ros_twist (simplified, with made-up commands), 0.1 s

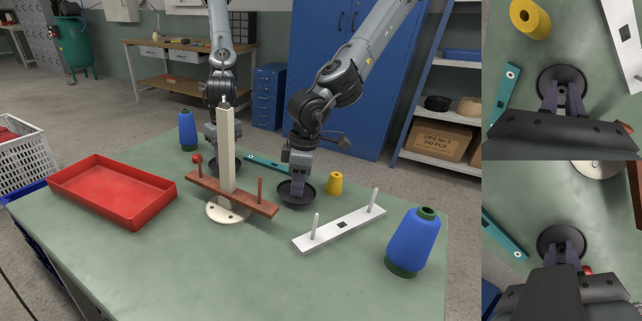R 275 -63 774, 0 0 -100, 87 -48 0, 19. L 310 166 774, 0 0 -100, 98 19 0, 19. Base. Camera 832 270 1171, -76 -38 -52, -45 90 -1

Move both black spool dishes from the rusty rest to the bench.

right_twist: {linear: {x: 0.000, y: -0.003, z: -0.058}, angular: {x: -0.02, y: -0.03, z: -0.01}}
right_gripper: {position: 0.040}
left_twist: {linear: {x: -0.001, y: 0.002, z: -0.046}, angular: {x: 0.00, y: 0.00, z: 0.00}}
left_gripper: {position: 0.040}
cmd_vel: {linear: {x: 0.000, y: 0.000}, angular: {z: 0.00}}
